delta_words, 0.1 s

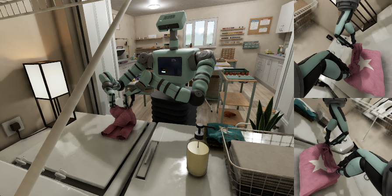R -217 324 765, 6 95 -32, 36 -32 -88, 0, tips 13 31 105, 19 41 105, 2 40 105. L -126 324 740, -18 96 -22, 85 26 45, 0, tips 13 -27 105, 18 -39 104, 4 -40 105. Base. Camera 470, -2 35 94, 100 6 0

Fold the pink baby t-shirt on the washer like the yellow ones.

R left 4 down 10 near 14 tipaway 2t503528487i496481490m502492495 L left 4 down 10 near 14 tipaway 2 tipright 1t501486496i499508497m500503498 B500500500
